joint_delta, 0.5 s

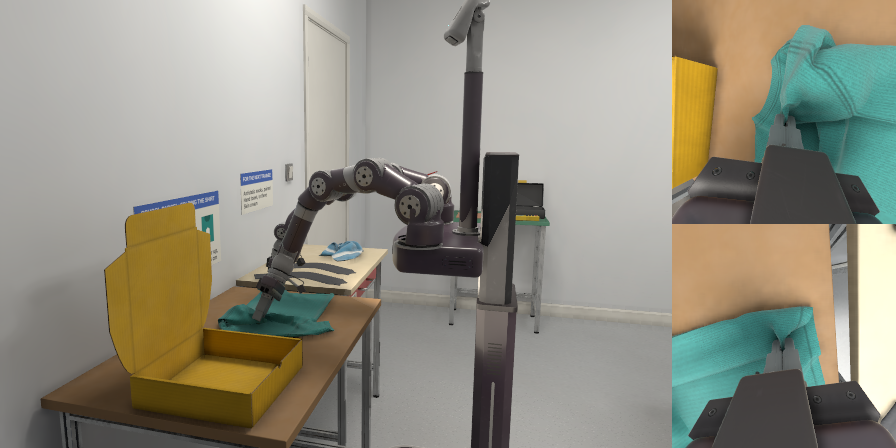R joints -5 74 17 43 -2 36 6, 631 -147 30, 18 0 -98, 0 -100 0, 5. L joints -18 63 28 62 -63 41 71, 553 165 37, 26 52 -81, 6 -85 -53, 4. Torso joints 764. Base. Camera -119 1541 580, 29 -94 -16, -96 -29 0

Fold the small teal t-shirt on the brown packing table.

R500500500500499500501502 L523468509529515435481526 B500500500
